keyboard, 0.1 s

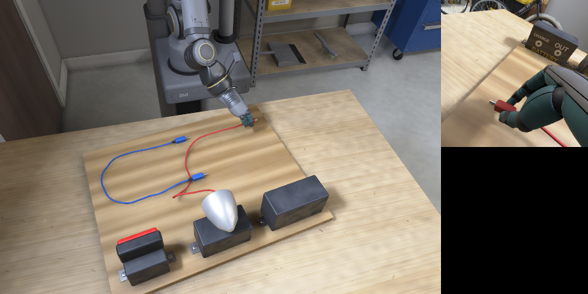R 86 663 648, 38 90 19, 41 2 -91, 2, tips 13 29 104, 13 51 105, 6 37 56. Base. Camera 718, 1 77 64, 100 -2 0

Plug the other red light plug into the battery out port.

> d3 r7 s20 i1 e4 j1 x2
